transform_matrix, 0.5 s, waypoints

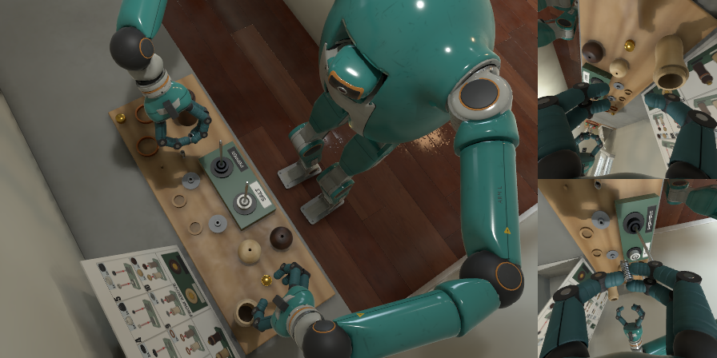R 518 -39 199, -16 47 -87, -98 3 20, 3, tips 0 -12 129, 12 10 131, -12 5 129. L 538 305 164, -1 -50 -86, 92 34 -20, 43, tips 0 31 130, 12 -29 131, -12 -29 130. Base. Camera 647 326 1010, -25 -24 -94, -84 54 9
right matrix: -0.122 -0.980 -0.159 0.518 -0.879 0.032 0.475 -0.039 -0.460 0.197 -0.866 0.199; gripper: 0.003; thumb: 0.000 -0.012 0.129; index: 0.012 0.010 0.131; middle: -0.012 0.005 0.129
left matrix: -0.392 0.920 -0.006 0.538 0.796 0.336 -0.503 0.305 -0.461 -0.202 -0.864 0.164; gripper: 0.043; thumb: 0.000 0.031 0.130; index: 0.012 -0.029 0.131; middle: -0.012 -0.029 0.130
base: 0.000 0.000 0.000

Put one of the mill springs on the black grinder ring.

right matrix: 0.048 -0.967 -0.252 0.467 -0.887 -0.157 0.435 -0.005 -0.460 0.202 -0.864 0.223; gripper: 0.000; thumb: 0.000 -0.009 0.127; index: 0.012 0.005 0.129
left index: 0.012 -0.030 0.130
